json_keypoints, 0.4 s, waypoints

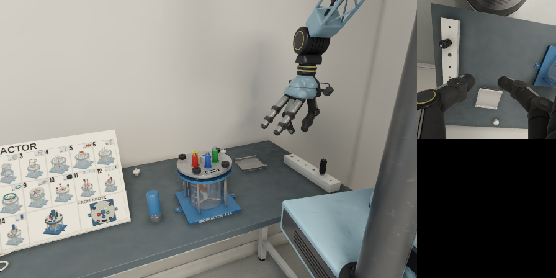R 487 27 240, -1 5 -100, -28 96 5, 36, tips 0 -31 176, 30 121 160, 0 29 178, -30 124 157. Base. Camera -278 473 535, 92 -15 -37, -18 -98 -4
{"arm": {"points": [488.0, 20.8, 359.9, 495.0, 0.5, 238.6, 479.6, 54.1, 241.6], "thumb": [0.0, -30.6, 175.7], "index": [30.3, 120.8, 160.5], "middle": [0.0, 28.6, 177.8], "ring": [-30.3, 124.4, 156.8]}, "base": [0.0, 0.0, 0.000]}

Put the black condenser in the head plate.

{"arm": {"points": [489.5, -81.9, 341.7, 493.9, -103.6, 220.5, 483.5, -48.8, 223.2], "thumb": [0.0, -30.4, 175.7], "index": [30.3, 124.5, 156.8], "middle": [0.0, 28.7, 177.7], "ring": [-30.3, 123.8, 157.4]}, "base": [0.1, 0.0, 0.000]}
